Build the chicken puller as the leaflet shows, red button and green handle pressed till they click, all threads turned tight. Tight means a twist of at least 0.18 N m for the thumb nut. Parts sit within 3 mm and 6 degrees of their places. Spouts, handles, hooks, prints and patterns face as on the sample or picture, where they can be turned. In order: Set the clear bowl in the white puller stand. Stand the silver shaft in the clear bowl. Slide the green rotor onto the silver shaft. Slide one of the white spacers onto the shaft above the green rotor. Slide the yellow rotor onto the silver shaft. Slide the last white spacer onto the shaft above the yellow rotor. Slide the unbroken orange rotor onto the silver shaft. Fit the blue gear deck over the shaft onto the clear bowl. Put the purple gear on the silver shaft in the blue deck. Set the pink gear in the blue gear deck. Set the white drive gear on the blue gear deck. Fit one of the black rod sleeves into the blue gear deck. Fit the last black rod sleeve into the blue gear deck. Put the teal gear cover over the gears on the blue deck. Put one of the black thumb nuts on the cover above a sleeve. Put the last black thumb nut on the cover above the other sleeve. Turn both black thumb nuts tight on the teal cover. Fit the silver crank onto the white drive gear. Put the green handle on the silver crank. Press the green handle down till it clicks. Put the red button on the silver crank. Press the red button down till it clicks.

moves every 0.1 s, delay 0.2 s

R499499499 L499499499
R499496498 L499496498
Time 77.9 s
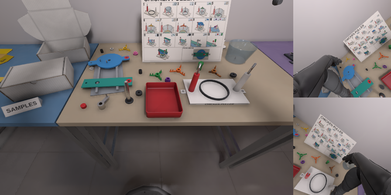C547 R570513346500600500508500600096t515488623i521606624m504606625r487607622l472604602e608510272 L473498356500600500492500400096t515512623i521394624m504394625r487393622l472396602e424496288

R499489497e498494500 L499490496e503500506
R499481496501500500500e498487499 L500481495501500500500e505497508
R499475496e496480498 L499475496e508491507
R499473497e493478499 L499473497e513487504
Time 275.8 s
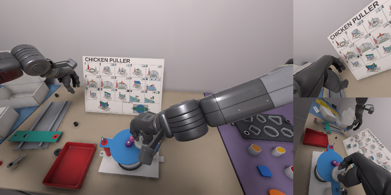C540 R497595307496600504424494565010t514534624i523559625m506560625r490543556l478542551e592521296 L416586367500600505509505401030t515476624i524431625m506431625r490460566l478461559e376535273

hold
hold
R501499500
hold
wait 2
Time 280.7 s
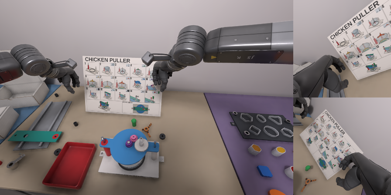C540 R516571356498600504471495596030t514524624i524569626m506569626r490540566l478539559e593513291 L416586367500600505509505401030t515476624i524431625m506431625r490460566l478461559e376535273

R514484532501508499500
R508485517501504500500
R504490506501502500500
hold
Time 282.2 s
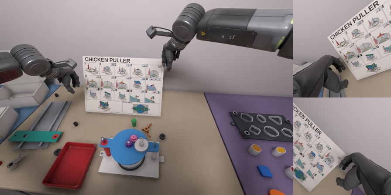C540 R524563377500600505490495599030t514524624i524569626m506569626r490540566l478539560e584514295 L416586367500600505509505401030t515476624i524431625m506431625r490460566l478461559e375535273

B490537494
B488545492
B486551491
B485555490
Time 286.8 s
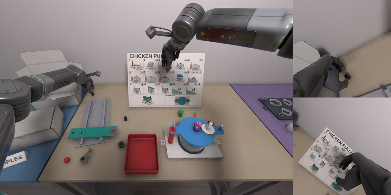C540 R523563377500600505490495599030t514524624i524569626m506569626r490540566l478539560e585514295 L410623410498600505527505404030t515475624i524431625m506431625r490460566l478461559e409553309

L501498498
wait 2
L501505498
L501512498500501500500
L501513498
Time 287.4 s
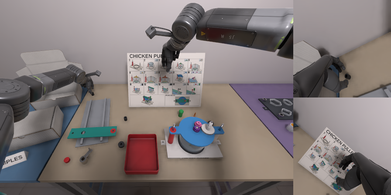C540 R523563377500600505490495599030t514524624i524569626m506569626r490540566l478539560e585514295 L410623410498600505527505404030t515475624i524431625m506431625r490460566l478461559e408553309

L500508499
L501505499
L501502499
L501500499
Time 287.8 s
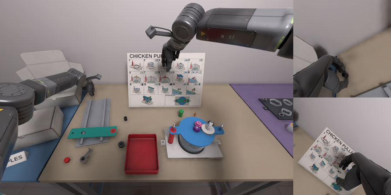C540 R523563377500600505490495599030t514524624i524569626m506569626r490540566l478539560e585514295 L410628410498600505526505404030t515475624i524431625m506431625r490460566l478461559e409556309

hold
hold
Lt500498500i500501500m500502500
Lt500492500i500507500m500507500
Lt500497500i500503500m500502500
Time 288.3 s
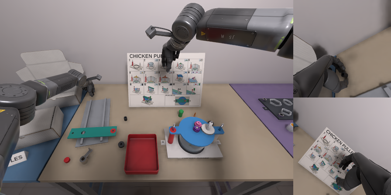C540 R523563376500600505490495599030t514524624i524569626m506569626r490540566l478539560e585514295 L410629410498600505526505404030t515475624i524431625m506431625r490460566l478461559e410557309

Lt500495499i499502500m500502500r500500499
Lt500499500i500501500m500501500r500499500
Lt500497500i500504500m500504500r500500501
Lr500500501
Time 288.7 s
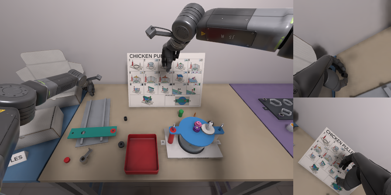C540 R523563377500600505490495599030t514524624i524569626m506569626r490540566l478539560e585514295 L410629410498600505526505404020t515470624i524435625m506434625r490460566l478461559e410557309

Lt500497500i500504500m500504500
Li499500500m500501500r500500499
Lt500492498i499503499m500503499r500500498l501500499
Lt501486496i499506498m500506498r500500497l501499497
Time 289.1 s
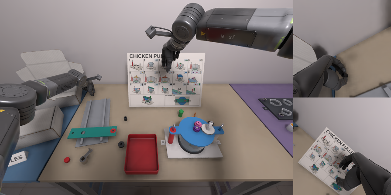C540 R523563377500600505490495599030t514524624i524569626m506569626r490540566l478539560e585514295 L410629410498600505526505404013t515467624i524439625m506439625r490460567l478461559e410557309

Lt501493498i500504499m500503499r500500497
Lt501493498i499505499m500504499r500500497l501499497
Lt501493497m500504498r500500497
Lt500491497i499506498m500505498r500500497l500500498
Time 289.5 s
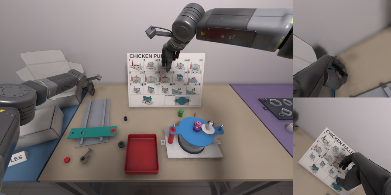C540 R523563377500600505490495599030t514524624i524569626m506569626r490540566l478539560e585514295 L410629410498600505526505404010t515464624i524439625m506440625r490460563l479460557e410557309

Lr500500497l500500498
Ll500500498
L502497498r500499497l500499498
L503491497
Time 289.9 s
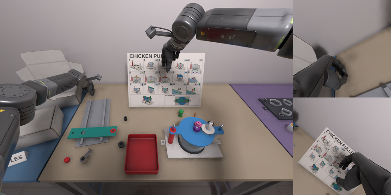C540 R523563377500600505490495599030t514524624i524569626m506569626r490540566l478539560e585514295 L410629410498600505526505404009t515465623i524440625m506441624r490460560l479460554e410557309

L506483495500501500500
L519478485500503500500i499505499r499499498l500499499
L533477474500505500500
L544478466500508500500
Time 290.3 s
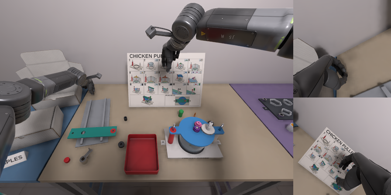C540 R523563376500600505490495599030t514524624i524569626m506569626r490540566l478539560e585514295 L411625409499600505525505403009t515465623i524440625m506441624r490459557l478459552e408555308

L548479463500510500500t502489497i499506498m500505498r500498499l500500499
L551479462500512500500t502487496i499507498m500506498
L552480462500513500500t502486495i499508497
L552481462499514500500m499506497
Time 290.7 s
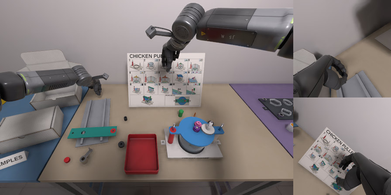C540 R523563377500600505490495599030t514524624i524569626m506569626r490540566l478539560e585514295 L430616395499600506513506401009t515464624i524440625m506441624r490457556l478458551e399544303

L552482461499515500500t501486495m499507497
L552482461499516500500e501487498
L552482461499516500500e504486500
L552483461499516500500e506489502
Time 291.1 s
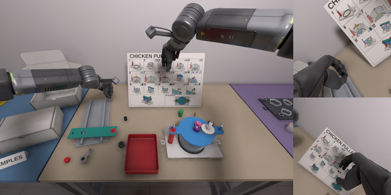C540 R523563377500600505490495599030t514524624i524569626m506569626r490540566l478539560e585514295 L451609380500600506493506400008t516464623i524441625m506441624r490457556l478458551e396539299

L552484462500516499500e509490504
L552484462500516499500e513488506
L551484462499516500500e517487508
L552484461499516500500e521488510
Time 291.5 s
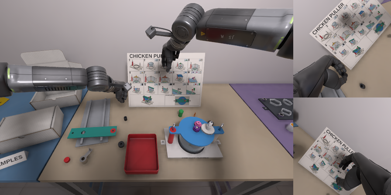C540 R523563377500600505490495599030t514524624i524569626m506569626r490540566l478539560e584514295 L473602364502600506470506405008t515464623i524441625m506441624r490457556l478458551e398534300

L553485461500515500500e523488511
L552484461500514500500e526487511
L552485461500514500500e530489512
L552486461500513500500e535489512
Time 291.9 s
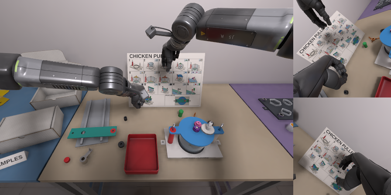C540 R523563377500600505490495599030t514524624i524569626m506569626r490540566l478539560e584514295 L495596348502600505449505414008t515464623i524441625m506441624r490457556l478458551e406529304

L552488461500512500500e538488511
L549490463499510500500e540488509
L544492466499508499500
L532496476500505499500
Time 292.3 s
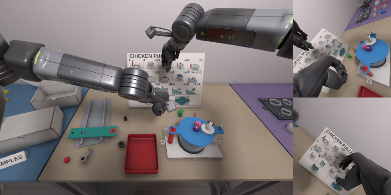C540 R523563377500600505490495599030t514524624i524569626m506569626r490540566l478539560e584514295 L516591332503600504434505425008t515464623i524441625m506441624r490457556l478458551e420523308

L518502486
L506504494500501500500
L501503498
hold
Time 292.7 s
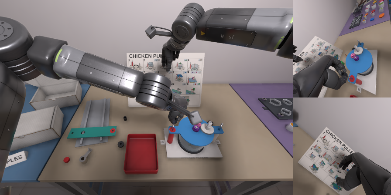C540 R523563377500600505490495599030t514524624i524569626m506569626r490540566l478539560e584514295 L528590324503600504430505429008t515464623i524441625m506441624r490457556l478458551e432521311

L499500499
hold
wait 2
Li498508497
L499499500
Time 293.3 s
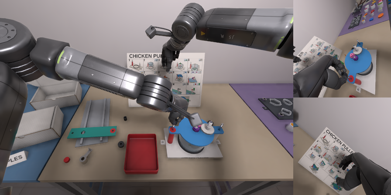C540 R523563377500600505490495599030t514524624i524569626m506569626r490540566l478539560e584514295 L528591323503600504430505429008t515464623i524441625m506441624r490457556l478458551e433522311

L499500500
L499500500
hold
hold
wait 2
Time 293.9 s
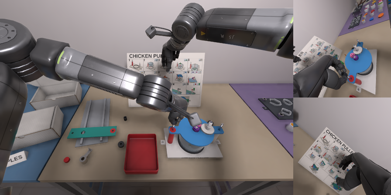C540 R523563377500600505490495599030t514524624i524569626m506569626r490540566l478539560e584514295 L528591324503600504430505429007t515464623i524441625m506441624r490457556l478458551e433522311

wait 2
L499501499500500499500
L499503499
L499504499
L499504499
L499504498
L500503498
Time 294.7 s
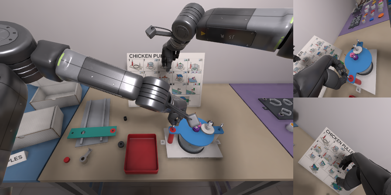C540 R523563377500600505490495599030t514524624i524569626m506569626r490540566l478539560e584514295 L528593324504600504430505429007t515464623i524441625m506441624r490457556l478458551e432523312

L500503499501500500500
L500503499
hold
hold
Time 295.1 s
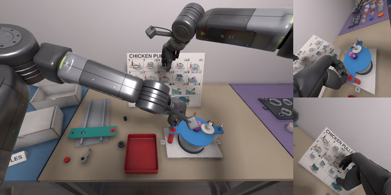C540 R523563377500600505490495599030t514524624i524569626m506569626r490540566l478539560e584514295 L528595324504600504430506429007t515464623i524441625m506441624r490457556l478458551e433524312

hold
L500508499
L500517499i498509497
L500518499e503510504
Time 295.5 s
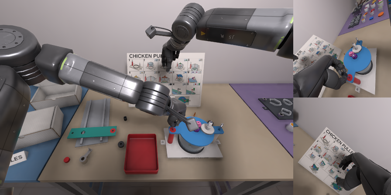C540 R523563377500600505490495599030t514524624i524569626m506569626r490540566l478539560e584514295 L528596324504600504430506429007t515464623i524441625m506441624r490457556l478458551e433526313

L500512500
L500507500
L499505499
hold
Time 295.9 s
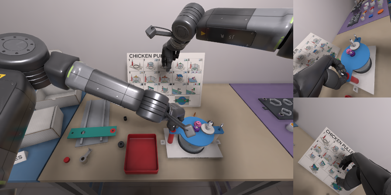C540 R523563377500600505490495599030t514524624i524569626m506569626r490540566l478539560e584514295 L528602324504600504430506429007t515464623i524442625m506442624r490457556l478458551e434529314

Lt502487496
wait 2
L500499499t501494498i499504499m500503499
Lt500500499i500500501m500500501
Lt500501500i500499500m500499500
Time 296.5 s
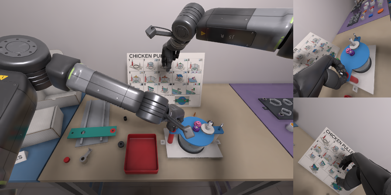C540 R523563377500600505490495599030t514524624i524569626m506569626r490540566l478539560e584514295 L528603324504600504430506429007t515464624i524441625m506442624r490457556l478458551e434530314

L500499499t500501500i500499500m500498500
Lt500502500i500498499m500497499
L500497499t500502500i500497500m500497500
L499490499t500505500i500494500m500494500r500502504l500501503
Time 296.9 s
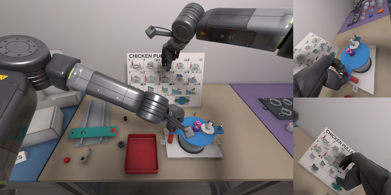C540 R523563377500600505490495599030t514524624i524569626m506569626r490540566l478539560e584514295 L528603324504600504430506429011t515466624i524440625m505440625r490457556l478458551e434530314

L498482499
L493476500t500504501m501497501r500502507l501502506
R498499498 L484476502500502500500t500504501i499498500m501498501r500500504l501501503e481483490
R494501498 L466487507500504500500t500509500i499493500m501493500r500500504
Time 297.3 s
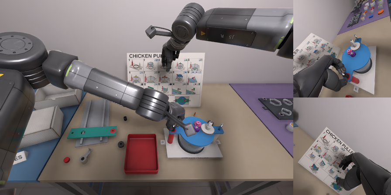C540 R523563377500600505490495599030t514524624i524569626m506569626r490540566l478539560e584514295 L527599324504600504430506429021t515470624i524435625m506435625r490458559l478459553e433527313

R488506498500499500500 L449500510500506500500t500513500i500488500m500487500r500500502l500500502
R475519495 L440509511499508500500t500517500i500484500m500483500r500500502
R464532492500498500500 L438512512499509500500t500516500i500484500m500484500r500500502e439513474
R458540488500497500500 L437514512500510500500m500490500l501500502e445511469
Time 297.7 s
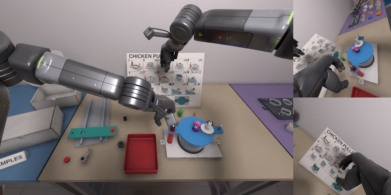C540 R521564377499600505489495599030t514524624i524569626m506569626r490540566l478539560e582515296 L514594327504600504426506433037t515479624i524427625m507427625r490459564l478460556e418525309

R459541486500496500500 L439514512500511500500i500495500r500501501
R460542484500495500500 L440514512500512500500r500501501
R461543483501495500500 L441514512500512501500
R462543482501496500500 L441515512500512501500
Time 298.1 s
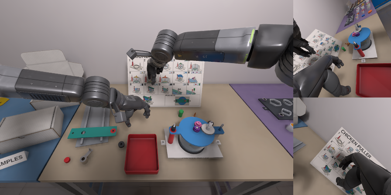C540 R505580372500600505485495599030t514524624i524569626m506569626r490540566l478539560e574519301 L489600332505600503417506444067t515494624i524412625m507412625r490459566l479461559e395530296

R463544482500496501500 L441515512500512501500
R463544482500496501500 L441516512501512501500
R464545482500496500500e476542511 L441515511501511501500e483519477
R468543483500496500500e482555511 L442515511500510501500e488513483
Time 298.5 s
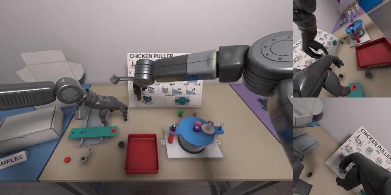C540 R489599365499600505479495598030t514524624i524569626m506569626r490540566l478539560e563527306 L463607338506600502409506458068t515495624i524412625m506412625r490460566l479460559e380541282

R474540485e487557507 L448514511500508500500e492511488
R485529491e490543503 L461510508500506500500
R495517495501499500500e495525501 L475506504
R500508498e499515500 L488502501
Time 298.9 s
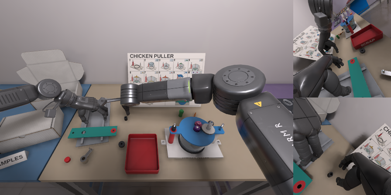C540 R475617359499600504474495596030t514524624i524569626m506569626r490540566l478539560e555547310 L439614343506600501405506471068t515495624i524412625m506412625r490460566l479460559e374548274

R501504499e499512500 L497500500
hold
R501500499
R501499499500500501500
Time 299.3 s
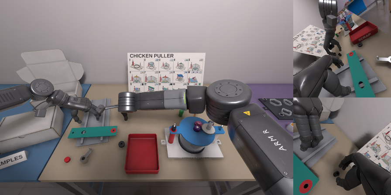C540 R473623358499600505473495596030t514524624i524569626m506569626r490540566l478539560e555555310 L432615344506600501404506473068t515495624i524412625m506412625r490460566l479460559e374549273

hold
hold
hold
R501498499 L502498499
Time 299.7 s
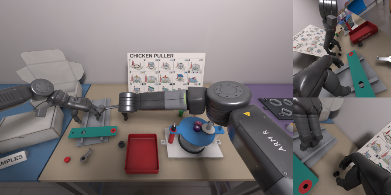C540 R473623358498600505473495596030t514524624i524569626m506569626r490540566l478539560e555555310 L432616344506600501404506473068t515495624i524412625m506412625r490460566l479460559e374549273

L503498499
R501498499
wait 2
R501505499e499510499
R500511499e497520499
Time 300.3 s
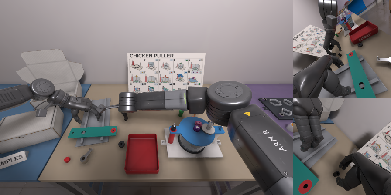C540 R473623358498600505473495596030t514524624i524569626m506569626r490540566l478539560e555555310 L432615344505600501404506473068t515495624i524412625m506412625r490460566l479460559e374549273

R500513499e498521498
R501509499e497516499
R501505499e500512498
R501504499e500512498
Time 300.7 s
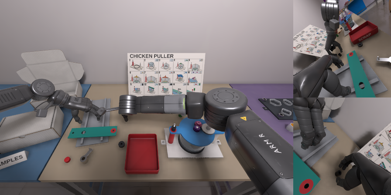C540 R473627358498600505473495596030t514524624i524569626m506569626r490540566l478539560e555562309 L432616344506600501404506473068t515495624i524412625m506412625r490460566l479460559e374549273

hold
hold
R501498499
Rt501505500i500494500m500494500
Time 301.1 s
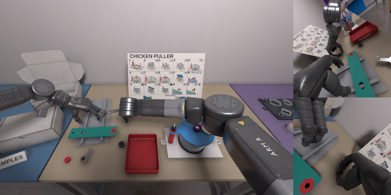C540 R473629358498600505473495596030t514524624i524569626m506569626r490540566l478539560e556566309 L432616344506600501404506473068t515495624i524412625m506412625r490460566l479460559e374549273

Rt501510500e498503500
R501499499t500507500i500494500m500494500
Rt500504500i500494500m500494500
Rt500499500i500498500m500499500
Rt501505499i500496499m500497499r500500499l501500499
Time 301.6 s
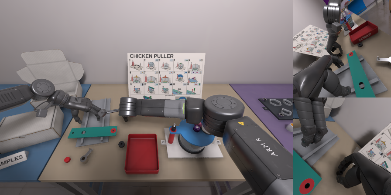C540 R473629358498600505473495596017t515532624i524563626m506563626r490540566l478539560e556566308 L432616344506600501404506473068t515495624i524412625m506412625r490460566l479460559e374549273

Rt500501500i500498500r500500501l501500500
Rt500503499i500497499
Rt500507498i499495499m500496499r500500498l500501499
Rt501513495i499493497m499494497l500500497
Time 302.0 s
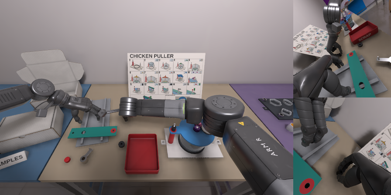C540 R473629358498600505473495596012t515533624i524560626m506560625r490540565l479539559e556566308 L432616344506600501404506473068t515495624i524412625m506412625r490460566l479460559e374549273

Rt502514495m499494497r500500497
Ri499493497m500493497r500500497l501500497
Rt502513496i498492498r500500497
Rr500500497l501501498
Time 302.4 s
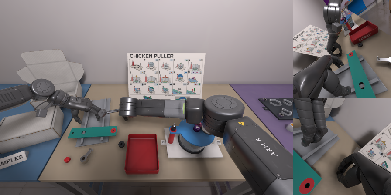C540 R473629358498600505473495596008t515535623i524558625m506558624r490540563l479539557e556566308 L432616344506600501404506473068t515495624i524412625m506412625r490460566l479460559e374549273

Rr500500497l500500498
R501494499e500505499
R502485498t501512497i499493498m499494498r500501497l500500498e501502500
R509473496t501511497i499494498m499495498l500501498e509491502
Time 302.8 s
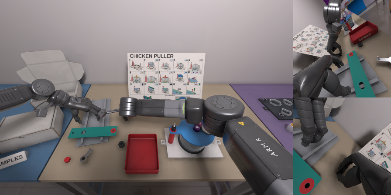C540 R473629358498600505473495596009t515535623i524558625m507558625r490540560l479540554e556566308 L432616344506600501404506473068t515495624i524412625m506412625r490460566l479460559e374549273

R520459493t501510497e521480503
R532455489t501507498i499496498m500497499r500501499l500501499 L501498498
R543457485t501506498m500498499l500501499
R551463483t501504499i499497499r500502499
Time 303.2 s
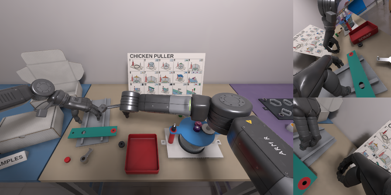C540 R477619357498600505473494596009t515535624i524558626m506558625r490541557l478540552e561563309 L433616344506600501404506473068t515495624i524412625m506412625r490460566l479460559e374549273

R555467481m500498499r500501500l500500501
R556472480t501507498i499496499m500497499
R558474480t501508498l501500500e554493478
R558478480r499501499e551497474
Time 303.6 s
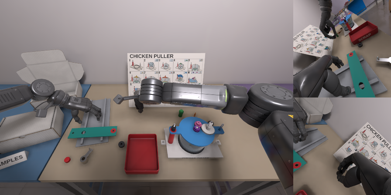C540 R496603350498600506473494596010t515534624i524558625m506558625r490542556l478541551e582554306 L432616344506600501404506473068t515495624i524412625m506412625r490460566l479460559e374549273

R560479480l500501499e553495468
R560481480
R560483480t501506499
R561485479t501505499r500500501l501499501
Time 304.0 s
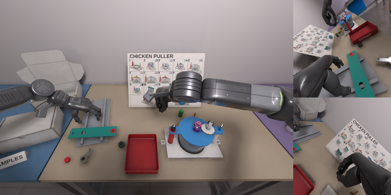C540 R520593343498600506473494596009t515534624i524558625m506558625r490543556l478541551e605552295 L432616344506600501404506473068t515495624i524412625m506412625r490460566l479460559e373549273

R561487479i499496499r500499501
R561490479t500504499i499497499m500499500r500499502l501499502
R562492479t500503499r500499502
R559498480t500502499i500498499r500499503l500499503
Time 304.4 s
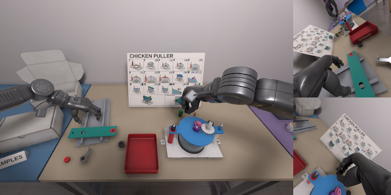C540 R545587334498600505473494596010t515534624i524558625m506558625r490543557l478541552e625550275 L432615344506600501404506473068t515495624i524412625m506412625r490460566l479460559e373549273

R555504482m500499500r500499503
R543509486t500502500r500499503l501499503
R524512492t501505499m500499499
R509511497t501507498i499497499m500498498r500501500l501500500
